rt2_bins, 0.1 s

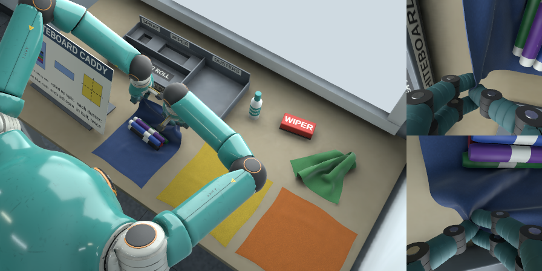R 518 42 69, 21 19 -96, -5 98 18, 0, tips 0 -5 145, 12 5 145, -12 4 146. L 515 188 89, 19 25 -95, -98 0 -20, 0, tips 0 3 145, 12 -5 148, -12 0 146. Base. Camera -84 -482 1264, 43 30 -85, 61 -79 3

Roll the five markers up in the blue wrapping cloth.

0 124 127 130 132 123 130 255 128 128 128 128 128 128 128 128 128 123 128 130 133 123 130 255 128 128 128 128 128 128 128 128 128 128 128 128
